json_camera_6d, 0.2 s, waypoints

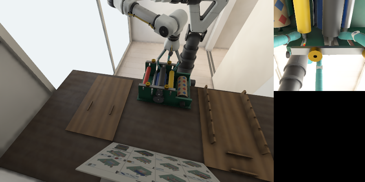R 199 -165 814, 7 53 85, -73 -55 40, 60, tips 0 -52 199, 44 27 200, -5 3 196. Base. Camera 644, -4 -63 -77
{"arm": {"position": [0.199, -0.165, 0.814], "rotation": [-0.681, 0.644, -0.348, -0.729, -0.553, 0.403], "gripper": 0.060, "thumb": [0.000, -0.052, 0.199], "index": [0.044, 0.027, 0.200], "middle": [-0.005, 0.003, 0.196]}, "base": [0.000, 0.000, 0.000]}

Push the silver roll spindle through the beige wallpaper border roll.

{"arm": {"position": [0.198, -0.162, 0.807], "rotation": [-0.682, 0.639, -0.354, -0.728, -0.550, 0.409], "gripper": 0.071, "thumb": [0.000, -0.051, 0.199], "index": [0.046, 0.022, 0.200], "middle": [0.019, -0.011, 0.181]}, "base": [0.000, 0.000, 0.000]}
